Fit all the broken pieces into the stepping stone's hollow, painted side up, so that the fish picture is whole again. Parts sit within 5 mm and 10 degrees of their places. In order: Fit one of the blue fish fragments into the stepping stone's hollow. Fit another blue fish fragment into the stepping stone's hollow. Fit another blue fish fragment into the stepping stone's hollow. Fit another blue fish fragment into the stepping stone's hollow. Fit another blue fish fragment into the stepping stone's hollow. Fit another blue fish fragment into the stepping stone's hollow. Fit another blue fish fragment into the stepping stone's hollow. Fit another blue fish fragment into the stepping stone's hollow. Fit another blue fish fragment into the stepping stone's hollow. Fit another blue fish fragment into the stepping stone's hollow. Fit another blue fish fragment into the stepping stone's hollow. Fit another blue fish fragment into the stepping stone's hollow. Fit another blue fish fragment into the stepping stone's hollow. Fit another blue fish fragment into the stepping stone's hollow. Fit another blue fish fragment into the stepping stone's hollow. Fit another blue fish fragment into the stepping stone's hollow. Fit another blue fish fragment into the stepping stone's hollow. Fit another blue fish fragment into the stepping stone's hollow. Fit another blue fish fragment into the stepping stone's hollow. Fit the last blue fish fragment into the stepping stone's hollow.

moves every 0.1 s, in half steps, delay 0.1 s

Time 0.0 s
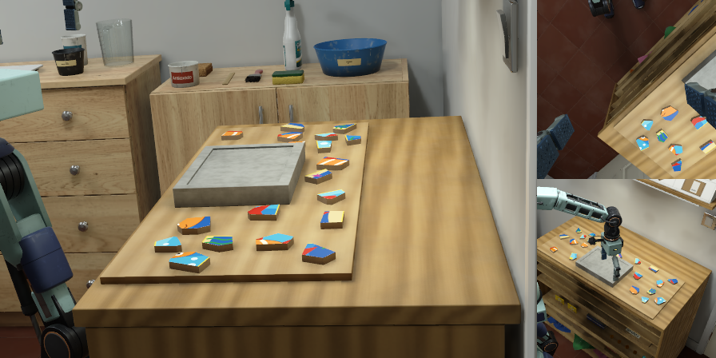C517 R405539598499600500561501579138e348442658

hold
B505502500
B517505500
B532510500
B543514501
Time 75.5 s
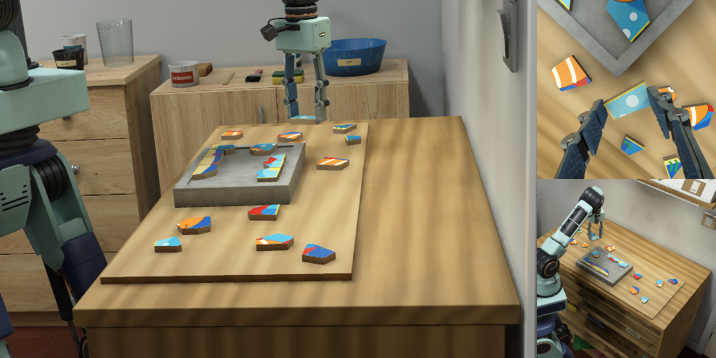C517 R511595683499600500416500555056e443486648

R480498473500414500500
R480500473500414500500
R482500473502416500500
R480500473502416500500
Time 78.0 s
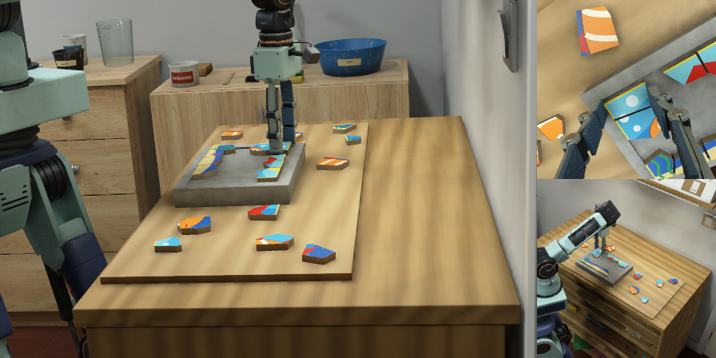C517 R499604667499600500462500408056e438491622

R500502500500500500508
hold
hold
hold
hold
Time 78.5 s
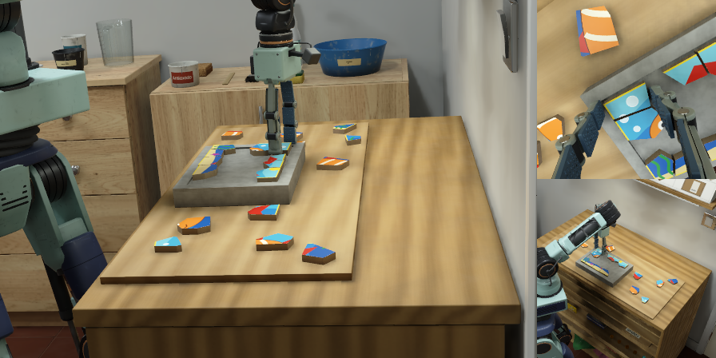C517 R499605667499600500462500408065e438491622

R500488500
R500474502500500500490
R497460510500506500500
R491456523500516500500
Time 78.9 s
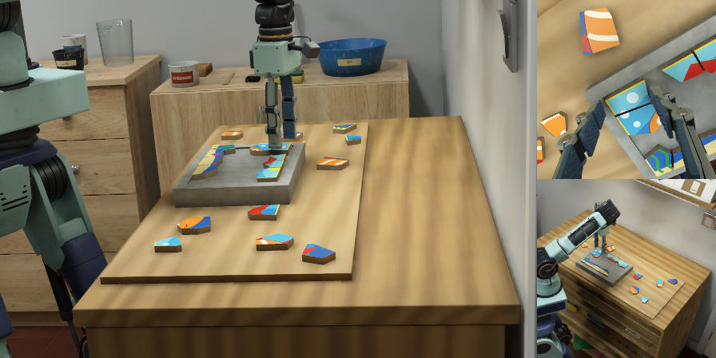C517 R498601667500600500461500408058e437490622

R476470553500536500500
R462488583500558502500
R453498604498572502500e508472570
R449500614498580502500e509472580
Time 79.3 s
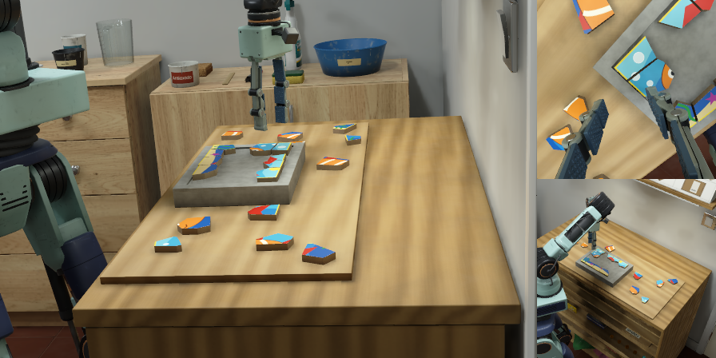C517 R492596681500600500433500426055e436483629

R445500619500582502500
R447500616500582502500
R447502616500584502500
R447506616500582502500
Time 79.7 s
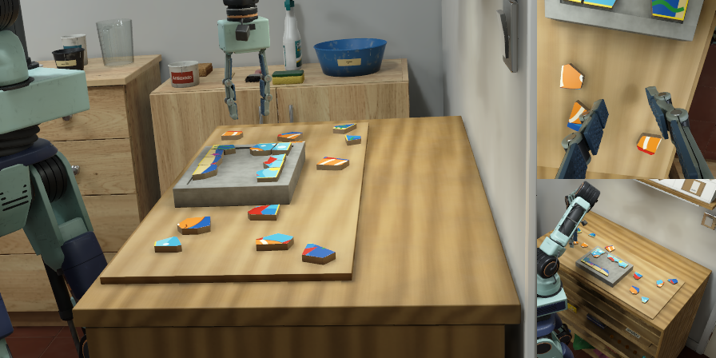C517 R481596707499600499402499479055e437476649

R450516610500576500500
R456526597500568500500
R471522563500546500500
R488512531500524500500
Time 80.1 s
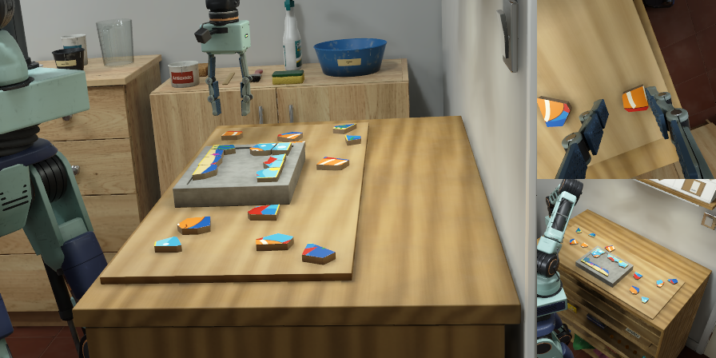C517 R470600730500600499405500532055e436475670

R494506511
R498502502502502500500
hold
hold
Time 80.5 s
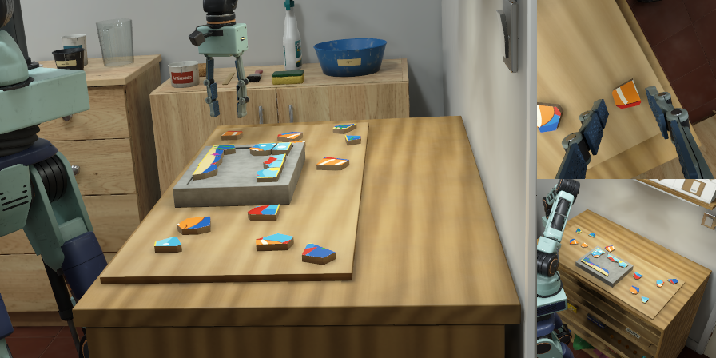C517 R469601732500600500408500539055e436476674

R502516500
R504530501
R504538501
R502538500
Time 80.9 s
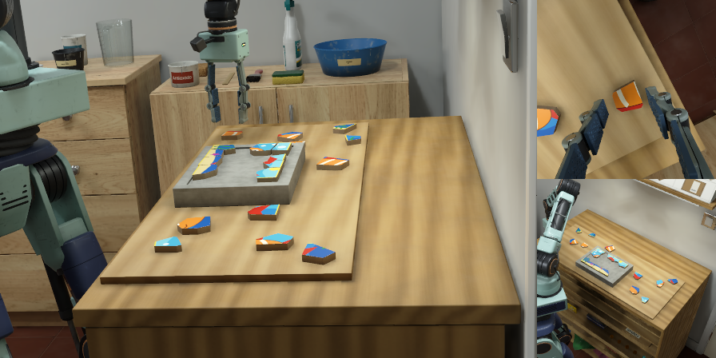C517 R470605732500600500408500539055e437478675

R500534500500502500500
R500524500
R500512500
R500506500
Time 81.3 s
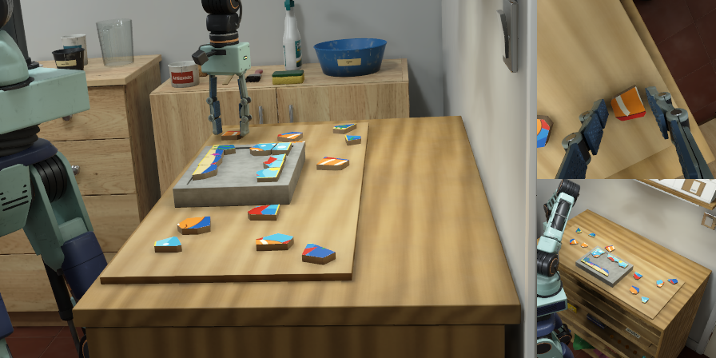C517 R470611732499600500408499540055e439482677

R500504500
hold
hold
R500500500500500500460
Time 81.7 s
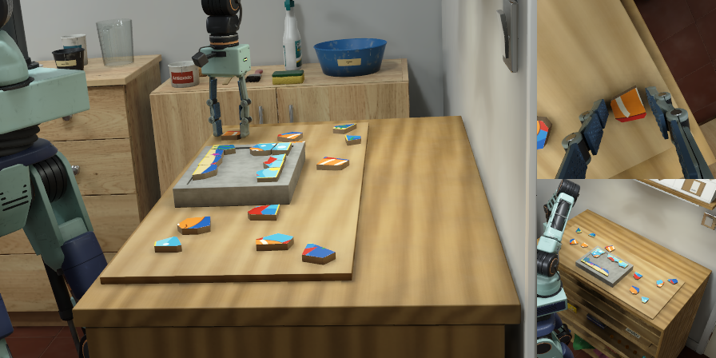C517 R470612732499600500408500540055e439482677

R500500500500500500460
R500500500500500500460
R500500500500500500460
R500500500500500500490
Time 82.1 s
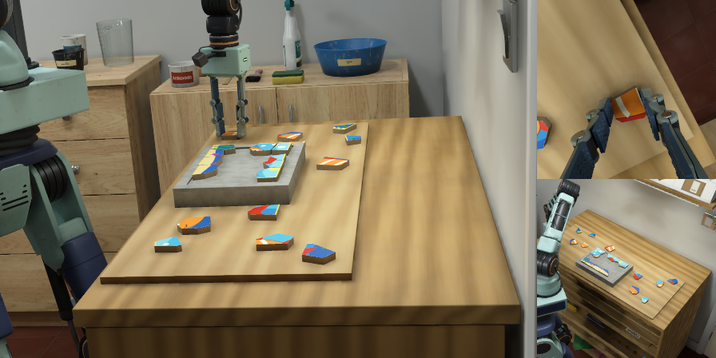C517 R470612732500600500408500540040e439482677

R500500500500500500490
R500500500500500500490
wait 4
R500488500e499498492
R501472496
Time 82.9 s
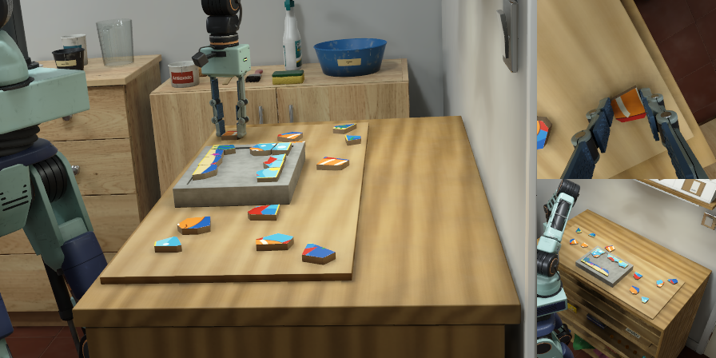C517 R470612732499600500408500540039e439482677

R505446482500508500500
R510428461500518500500
R512432429500530502500
R518450400500544502500
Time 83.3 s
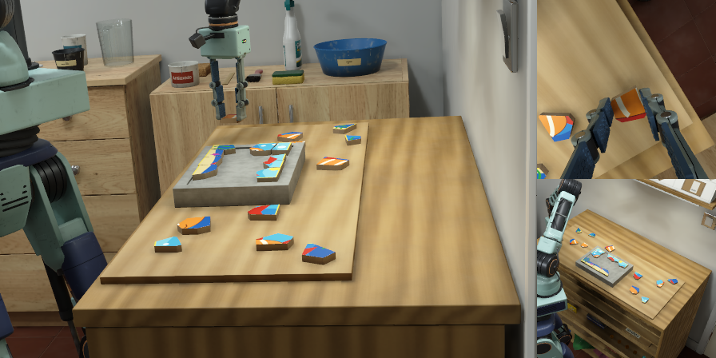C517 R471600726500600500412500548039e435476671

R523476384500552502500
R524492376498556502500
R522500374498556500500
R522500374498554500500
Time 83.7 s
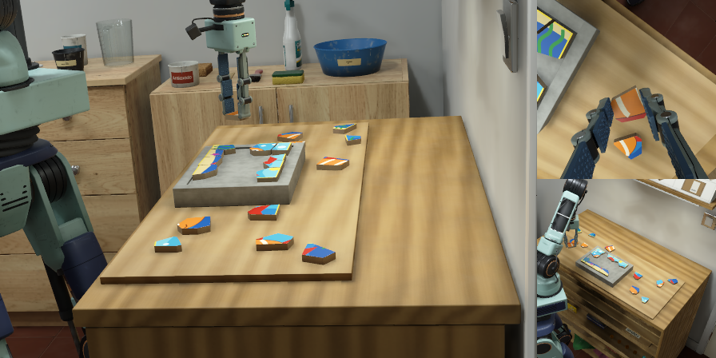C517 R476595700499600500438499578039e429467659

R521498378498552500500
R522500374498554502500
R521504378498554500500
R524508376498554500500
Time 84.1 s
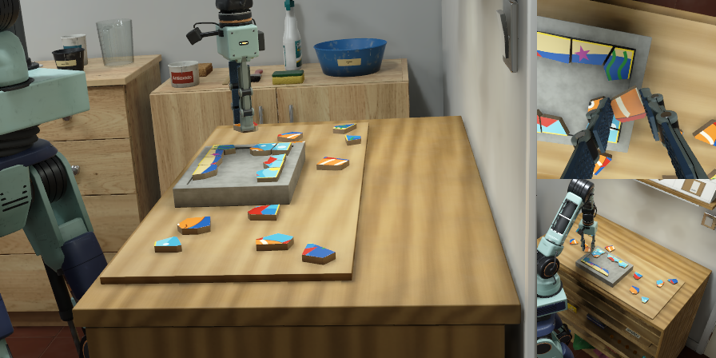C517 R480595673499600500474500597039e424464648

R520512386498550500500
R516518401498544500500
R512516431498530500500
R507508465498516500500e505508480
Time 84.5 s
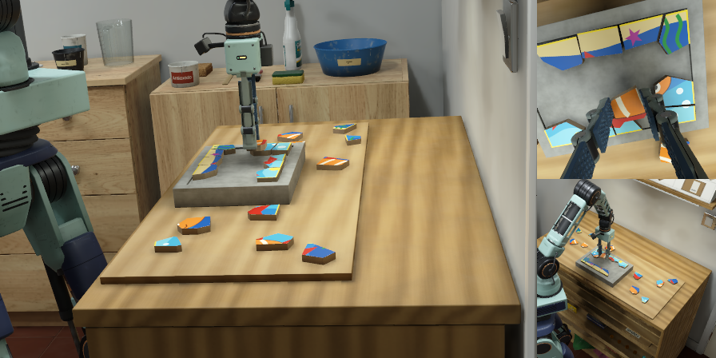C517 R484598650499600500510500599039e424465640

R502504486e502504488
Re500500498
hold
hold
